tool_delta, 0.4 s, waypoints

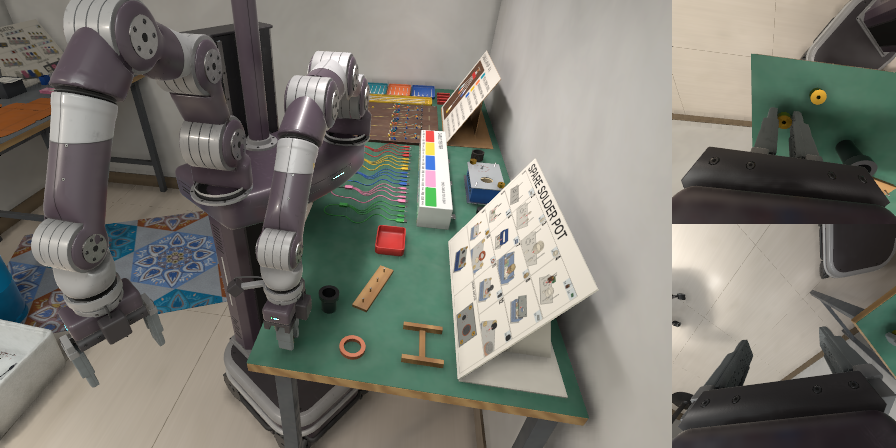R -330 543 401, 0 100 0, 70 0 71, 94. L -91 649 522, 0 100 0, 24 0 97, 20. Base. Camera 1482, 0 58 81, 100 0 0

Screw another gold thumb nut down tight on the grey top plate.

R500500500 L485522426500500494480 B500500500
